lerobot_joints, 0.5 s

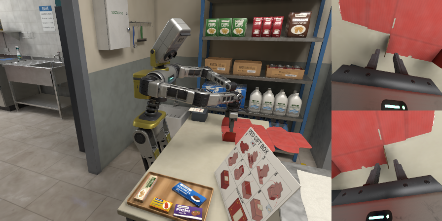R joints 82 2 -95 60 85 -82 50, 508 23 102, 0 0 -100, 16 -99 0, 38. L joints 80 52 -92 94 82 -80 52, 468 264 103, 0 0 -100, 15 -99 0, 38. Torso joints 445. Base. Camera 543 -1261 700, -32 87 -36, 94 35 0
{"right_j1.pos": 81.8, "right_j2.pos": 1.6, "right_j3.pos": -94.9, "right_j4.pos": 60.2, "right_j5.pos": 85.2, "right_j6.pos": -81.6, "right_j7.pos": 50.2, "right_grip.pos": 35, "left_j1.pos": 79.5, "left_j2.pos": 51.6, "left_j3.pos": -91.9, "left_j4.pos": 94.1, "left_j5.pos": 82.5, "left_j6.pos": -80.4, "left_j7.pos": 52.1, "left_grip.pos": 35, "t1.pos": 445.0, "forward.pos": 0.0, "left.pos": 0.0, "turn_left.pos": 0.0}

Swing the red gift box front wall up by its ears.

{"right_j1.pos": 77.4, "right_j2.pos": -0.3, "right_j3.pos": -96.3, "right_j4.pos": 56.0, "right_j5.pos": 82.7, "right_j6.pos": -77.9, "right_j7.pos": 48.7, "right_grip.pos": 20, "left_j1.pos": 76.1, "left_j2.pos": 49.8, "left_j3.pos": -94.6, "left_j4.pos": 91.0, "left_j5.pos": 80.2, "left_j6.pos": -74.9, "left_j7.pos": 51.7, "left_grip.pos": 20, "t1.pos": 445.7, "forward.pos": 0.0, "left.pos": 0.0, "turn_left.pos": 0.0}
